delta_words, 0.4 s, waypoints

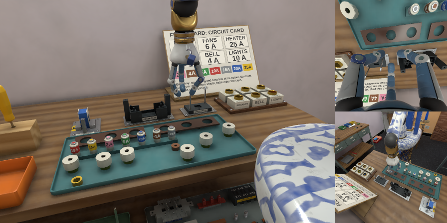R 44 244 673, 0 100 -1, -93 0 38, 32, tips 0 -24 146, 21 12 147, -21 12 147. Base. Camera 371, -2 43 90, 100 4 0

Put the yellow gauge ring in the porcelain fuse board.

R left 109 near 109 cw 2t500500500i501500500m500500500 B500500500
